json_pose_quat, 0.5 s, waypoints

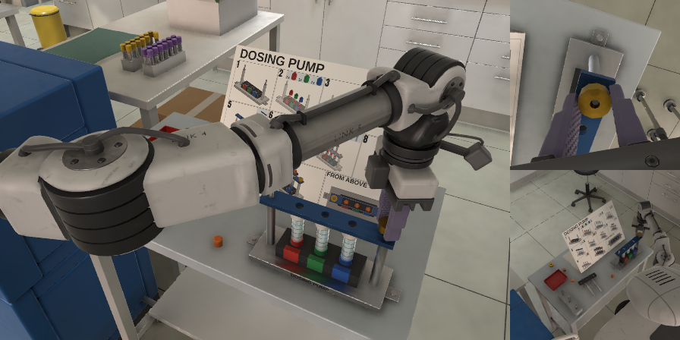R 634 -548 151, -2 0 -100, -85 -52 2, 29. Base. Camera 167 -597 579, 68 41 -61, 50 -86 -1
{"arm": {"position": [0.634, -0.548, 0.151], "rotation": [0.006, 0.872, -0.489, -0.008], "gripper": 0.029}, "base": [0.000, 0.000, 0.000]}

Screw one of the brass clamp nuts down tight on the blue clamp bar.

{"arm": {"position": [0.633, -0.547, 0.144], "rotation": [0.004, 0.872, -0.489, -0.009], "gripper": 0.021}}
